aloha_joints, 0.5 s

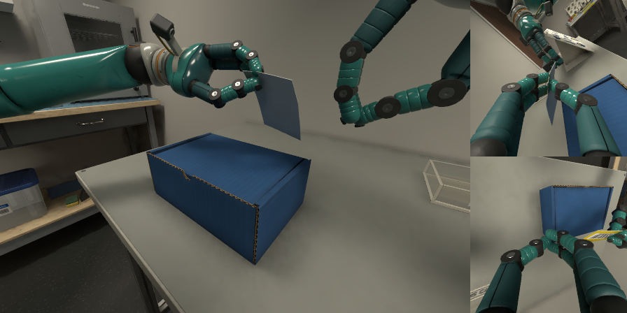R joints 100 28 -67 95 100 -73 -15, 377 138 1035, -10 41 -91, -19 89 42, 0, tips 0 -5 144, 12 3 146, -12 5 146. L joints -7 63 19 117 143 -59 -29, 353 269 1061, 33 -94 -11, -67 -16 -73, 0, tips 0 7 145, 12 -6 146, -12 -5 147. Torso joints 478. Base. Head 51 24. Camera 166 72 1066, 57 71 -41, 78 -62 0
[-0.130, 1.098, 0.329, 2.045, 2.488, -1.022, -0.511, 0.00, 0.000, 0.007, 0.145, 0.012, -0.006, 0.146, -0.012, -0.005, 0.147, 1.738, 0.495, -1.162, 1.657, 1.752, -1.269, -0.267, 0.00, 0.000, -0.005, 0.144, 0.012, 0.003, 0.146, -0.012, 0.005, 0.146, 0.478, 0.000, 0.000, 0.000, 0.898, 0.420]

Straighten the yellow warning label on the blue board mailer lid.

[-0.245, 1.056, 0.467, 2.002, 2.531, -1.166, -0.552, 0.00, 0.000, -0.007, 0.138, 0.012, 0.006, 0.141, -0.012, 0.008, 0.141, 1.763, 0.374, -1.174, 1.465, 1.743, -1.267, -0.339, 0.00, 0.000, -0.003, 0.144, 0.012, 0.001, 0.146, -0.012, 0.004, 0.145, 0.478, 0.000, 0.000, 0.000, 0.897, 0.420]
